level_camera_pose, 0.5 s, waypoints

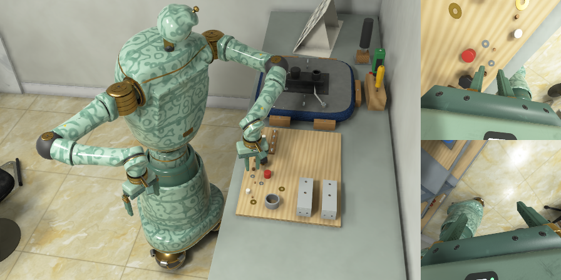R -309 1257 1120, -1 100 1, -69 0 -73, 110. L 82 1304 1319, 0 100 0, -99 0 -16, 28. Base. Camera 1367, -4 66 75, 100 6 0
R423814530499600501431500427110 L520826580500600500401500484028 B500500500

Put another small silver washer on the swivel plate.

R423814530500600500431500427110 L520830579500600499401500484031
